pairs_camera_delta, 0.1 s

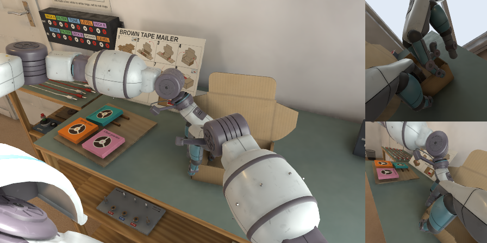R 26 116 899, -20 75 63, -5 -65 76, 27, tips 22 25 153, 22 91 155, 9 54 93. L 68 100 1001, 7 80 60, -88 -23 41, 35, tips 21 -31 153, 29 -86 155, 6 -85 155. Base. Camera 710, -6 -80 -59

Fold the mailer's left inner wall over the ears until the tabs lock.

R: position x=+0 y=-2 z=-2 rotation rx=-0.1 ry=+0.1 rz=+0.1 grip=-1 thumb thumb_x=+0 thumb_y=+0 thumb_z=+0 index index_x=+0 index_y=-2 index_z=+0 middle middle_x=+0 middle_y=+0 middle_z=+0 | L: position x=+0 y=+0 z=+0 rotation rx=-0.1 ry=+0.0 rz=+0.1 grip=-1 thumb thumb_x=+0 thumb_y=+0 thumb_z=+0 index index_x=+0 index_y=+3 index_z=+0 middle middle_x=+0 middle_y=+0 middle_z=+0 | base forward=+0 left=+0 turn_left=+0.0
